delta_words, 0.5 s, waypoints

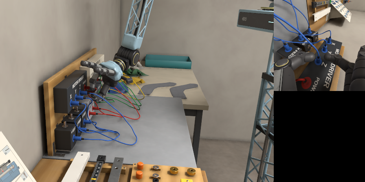R -163 348 1065, -48 40 -78, -4 -90 -43, 24, tips 0 -25 157, 30 121 160, 0 23 160, -30 124 157. Base. Camera 529, 1 30 95, 100 -4 0

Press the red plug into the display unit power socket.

R right 59 up 52 away 34 tipaway 19 ccw 3 tipright 4 close 1t500500500i500504496m500500500r500500500 B500500500
